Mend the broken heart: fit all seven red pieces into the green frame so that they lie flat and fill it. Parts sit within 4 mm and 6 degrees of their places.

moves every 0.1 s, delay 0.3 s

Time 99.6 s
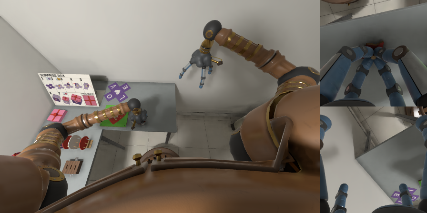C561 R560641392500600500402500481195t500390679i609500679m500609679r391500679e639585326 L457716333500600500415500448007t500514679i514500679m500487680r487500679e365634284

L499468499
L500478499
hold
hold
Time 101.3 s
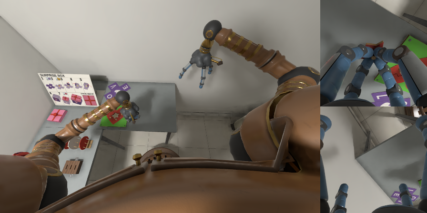C561 R560641392500600500402500481195t500390679i609500679m500609679r391500679e639585326 L438701338501600500493500400007t500514679i514500679m500487679r487500679e364642267

L467499507500453501500e518521479
L466499507501453501500e521521482
L466499508501452501500e523519486
L466500508500452501500e525517491
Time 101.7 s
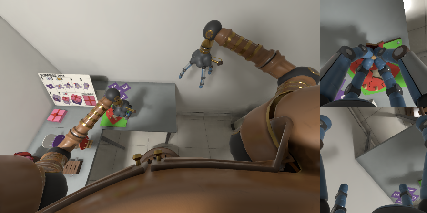C561 R560641393500600500402500481195t500390679i609500679m500609679r391500679e639585326 L425701341501600499555499416007t500514679i514500679m500487679r487500679e370652255

L467501507500453501500e525516495
L468503507500454501500e523514498
L471504507500458501500e512507501
L476506505500465502500e492495502
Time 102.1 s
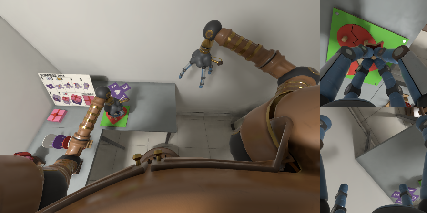C561 R560641393500600500402500481195t500390679i609500679m500609679r391500679e639585326 L410701345501600500597499475007t500514679i514500679m500487679r487500679e381660249

L482509504501473502500e482490501
L487514502501481501500e484491499
L493517500501489500500e491495498
L497517500501495500500e499499498
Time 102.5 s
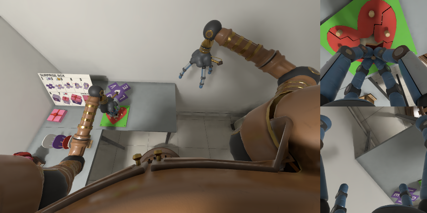C561 R560640393500600500402500481195t500390679i609500679m500609679r391500679e639585326 L399705348500600499594500533007t500514679i514500679m500487679r487500679e380660249

L500513499
hold
L500500499
hold
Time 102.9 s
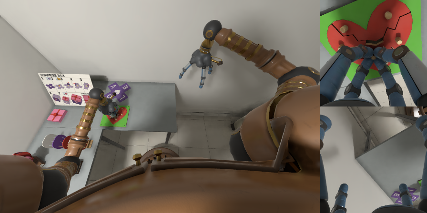C561 R560641393500600500402500481195t500390679i609500679m500609679r391500679e640585326 L398711348500600500592500540007t500514679i514500679m500487679r487500679e379659247

hold
L499502499
L499504499
L499504499
L499503499
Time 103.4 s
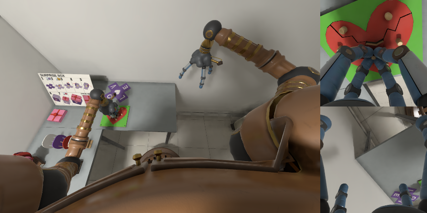C561 R560641393500600500402500481195t500390679i609500679m500609679r391500679e639585326 L398711348500600500592500540007t500514679i514500679m500487679r487500679e379660247

hold
L500501499
L499500499
hold
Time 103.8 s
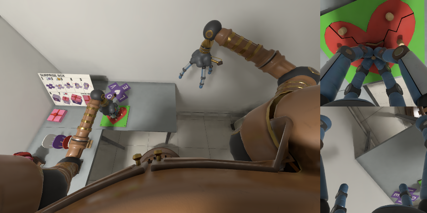C561 R560641393500600500402500481195t500390679i609500679m500609679r391500679e639585326 L397713348500600500592500540007t500514679i514500679m500487679r487500679e380660246

L499500500
L501501500
L501501498
L501501497t500494497i493500497m499508496
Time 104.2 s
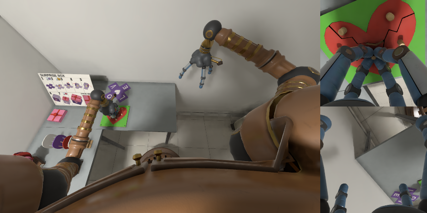C561 R560641393500600500402500481195t500390679i609500679m500609679r391500679e639585326 L397713348500600500592500540007t500514679i514500679m500487679r487500679e380660247

L500501498
L499502498
L499503499
L499504499
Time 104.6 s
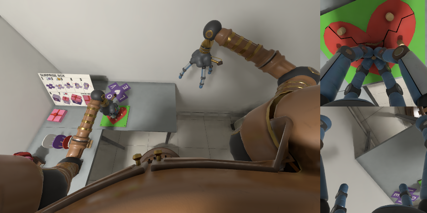C561 R560641393500600500402500481195t500390679i609500679m500609679r391500679e639585326 L398714348500600500592500540007t500514679i514500679m500487679r487500679e380660246

L499505499
hold
L499505499
hold
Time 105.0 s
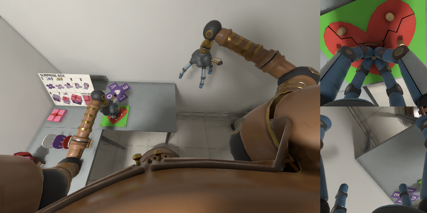C561 R560641393500600500402500481195t500390679i609500679m500609679r391500679e639585326 L397714348499600501592500540007t500514679i513500678m500487679r486501680e380660246

Lt500493496i495500498m500506497
hold
L499504499
L499502499
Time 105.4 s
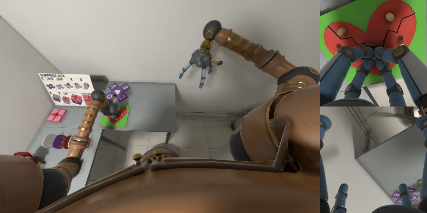C561 R560641393500600500402500481195t500390679i609500679m500609679r391500679e639585326 L397714348499600501592501540007t500514679i513500678m499488679r486501680e380660246

L500499499
L501499498
hold
L502499497
L503500497
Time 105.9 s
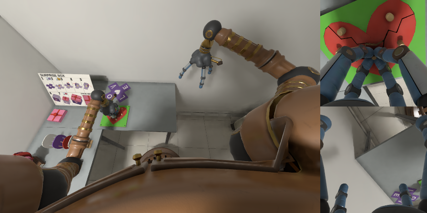C561 R560641393500600500402500481195t500390679i609500679m500609679r391500679e639585326 L398714348500600500592500540007t500514679i513500679m500487679r486501680e380660246

hold
L501502499
L500503499e497498503
L500503499
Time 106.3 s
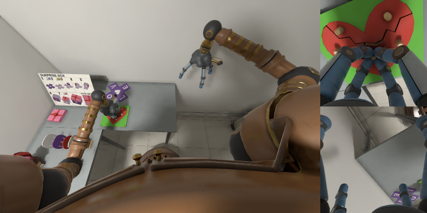C561 R560641393500600500402500481195t500390679i609500679m500609679r391500679e639585326 L398714348500600500592500540007t500514679i514500679m500487679r486500680e381661246

L499502499
L499501499
L498501499
L498500500
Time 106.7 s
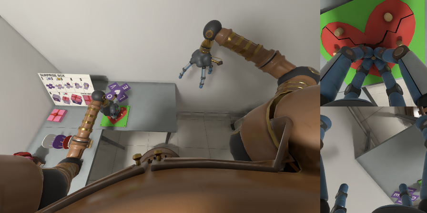C561 R560641392500600500402500481195t500390679i609500679m500609679r391500679e639585326 L398715348500600500592500540007t500514679i514500679m500486679r487500679e380660246

hold
hold
L499500499
hold
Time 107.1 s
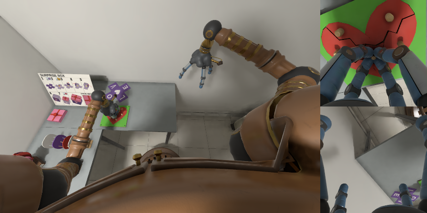C561 R560641393500600500402500481195t500390679i609500679m500609679r391500679e639585326 L398715348500600500592500540007t500514679i514500679m500486679r487500679e380660246

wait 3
L499500498
hold
L499500499
hold
hold
Lt500497498i497500498m500504498r505500498
Lt500499500i499500500m500501500r501500500
Lt500501500i501500500m500499500r499500500
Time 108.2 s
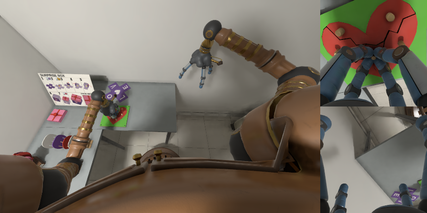C561 R560641393500600500402500481195t500390679i609500679m500609679r391500679e639585326 L397715348500600500592500540009t500515679i514500680m500486680r486500680e380660246

Lt500502500i502500500m500498500r498500500
Lt500502499i503500499m500497499r498500499
Lt500503500i503500500m500497500r497500500
Lt500507500i507500500m500492500r491500500
Lt500506500m500494500r493500500
Lr494500500
Lr498500500
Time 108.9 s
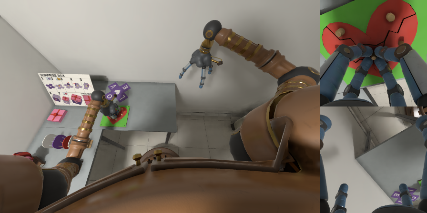C561 R560641393500600500402500481195t500390679i609500679m500609679r391500679e639585326 L397715348500600500592500540016t500518679i518500679m500482679r483500679e380660246

hold
hold
L500487499t500505500i505500500m500494500r492499500
L500473499t500511500i511500500m500489500r484499500
L502461504t500516500i516500500m500484500r482500500e480485518
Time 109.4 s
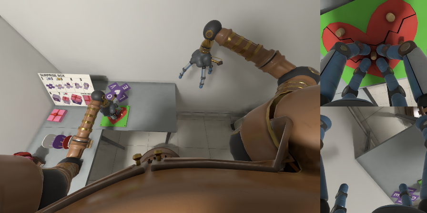C561 R560641393500600500402500481195t500390679i609500679m500609679r391500679e639585326 L397715348500600500592500540025t500522679i522500679m500478679r479500679e380660246

L506456511t500515500i516500500m500484500r485500500e462469530
L512459522t500510500e458458543
L518466532e471460552
L522469538e490471554
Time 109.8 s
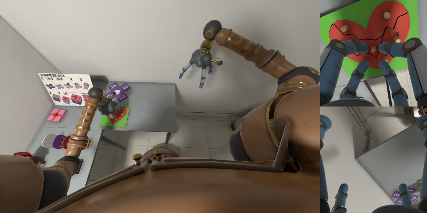C561 R560640393500600500402500481195t500390679i609500679m500609679r391500679e639585326 L399700351499600500592500540054t500537679i536500679m500464679r462500678e371653253

L523471539e503478552
L524472538e508479550
L523474537e510479547
L520477535e512480542
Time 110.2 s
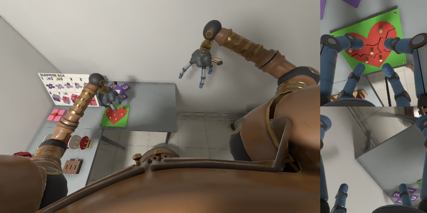C561 R560641392500600500402500481195t500390679i609500679m500609679r391500679e640585326 L408686366499600499592501540064t500542679i542500679m500458679r458500678e365640274

L517481531e512482536
L514486524e510485528
L510491517
L505495508
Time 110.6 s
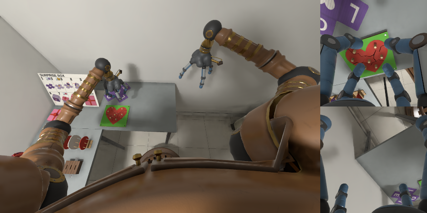C561 R560641392500600500402500481195t500390679i609500679m500609679r391500679e639585325 L416677380500600499592501540065t500542679i542500679m500458679r458500678e369631293

hold
hold
hold
L499499499
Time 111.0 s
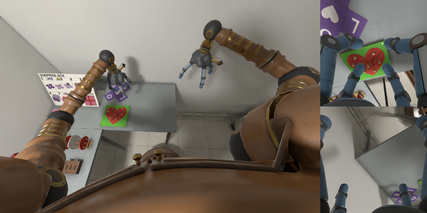C561 R560640392500600500402500481195t500390679i609500679m500609679r391500679e639585325 L420673387500600500592500540065t500542679i542500679m500458679r458500678e371628298

hold
hold
hold
hold
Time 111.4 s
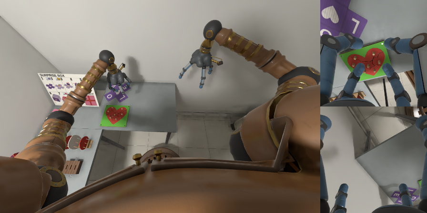C561 R560640392500600500402500481195t500390679i609500679m500609679r391500679e640585325 L420673387500600500592500540065t500542679i542500679m500458679r458500678e371628298

hold
hold
hold
hold
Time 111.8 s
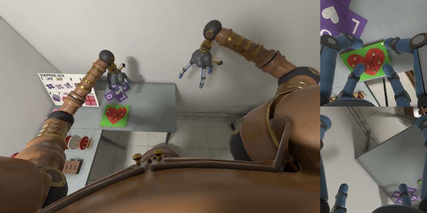C561 R560640392500600500402500481195t500390679i609500679m500609679r391500679e640585325 L420673387500600500592500540065t500542679i542500679m500458679r458500678e371628298

hold
hold
hold
hold
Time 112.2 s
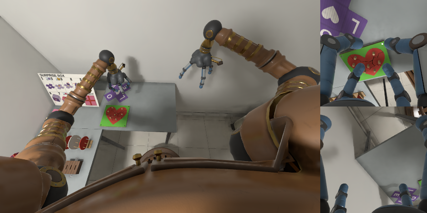C561 R560640392500600500402500481195t500390679i609500679m500609679r391500679e640585325 L420673387500600500592500540065t500542679i542500679m500458679r458500678e371628298

done
